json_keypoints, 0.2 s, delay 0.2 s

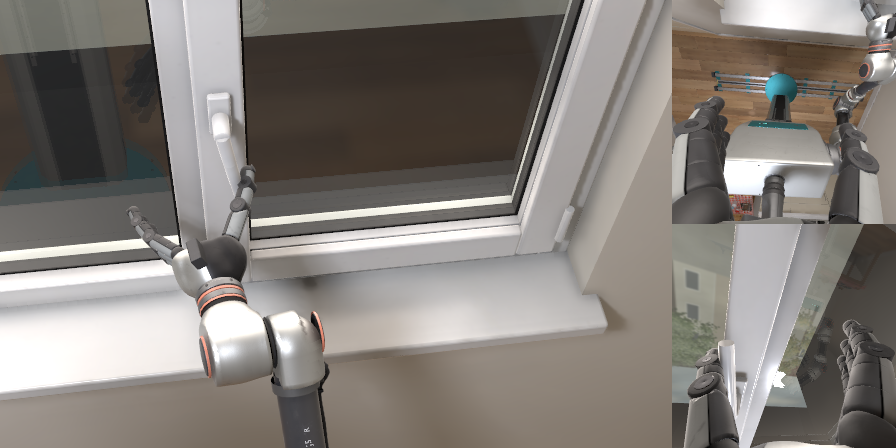R 619 -289 1298, 99 15 -4, -16 92 -37, 126, tips 0 -81 143, 23 74 147, 0 74 146, -23 74 147. L 331 -15 1620, 0 0 -100, 0 -100 0, 126, tips 0 76 145, 23 -74 147, 0 -74 147, -23 -74 147. Camera -206 -311 2381, 57 -12 -81, -14 -99 4
{"right": {"points": [500.2, -307.6, 1302.2, 630.1, -356.2, 1324.5, 607.4, -222.4, 1270.6], "thumb": [0.0, -80.6, 142.5], "index": [23.0, 73.6, 146.7], "middle": [0.0, 74.1, 146.1], "ring": [-23.0, 73.6, 146.6]}, "left": {"points": [330.4, -15.3, 1740.5, 330.8, -87.9, 1620.2, 330.6, 58.2, 1620.8], "thumb": [0.0, 75.7, 144.9], "index": [23.0, -74.0, 146.6], "middle": [0.0, -74.0, 146.6], "ring": [-23.0, -74.0, 146.5]}}

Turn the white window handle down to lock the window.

{"right": {"points": [504.5, -282.3, 1299.9, 636.7, -324.4, 1315.6, 607.2, -192.6, 1270.3], "thumb": [0.0, -46.6, 153.6], "index": [23.0, 74.0, 146.5], "middle": [0.0, 74.2, 146.1], "ring": [-23.0, 73.7, 146.5]}, "left": {"points": [330.6, -16.2, 1740.1, 331.0, -88.9, 1619.9, 330.9, 57.2, 1620.4]}}
